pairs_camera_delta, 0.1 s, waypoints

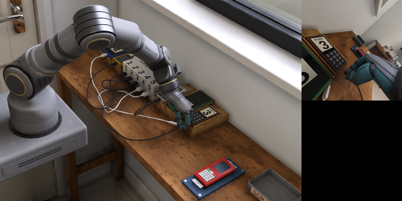R 95 72 1318, -3 80 60, 65 47 -60, 3, tips 13 32 104, 17 47 105, 4 48 105. Base. Camera 1689, 5 -80 -60

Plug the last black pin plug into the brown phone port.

position x=+2 y=+0 z=+1 rotation rx=-0.2 ry=+0.2 rz=+0.4 grip=-3 thumb thumb_x=+3 thumb_y=+25 thumb_z=-12 index index_x=+0 index_y=-18 index_z=-9 middle middle_x=+0 middle_y=-8 middle_z=-4 | base forward=+0 left=+0 turn_left=+0.0
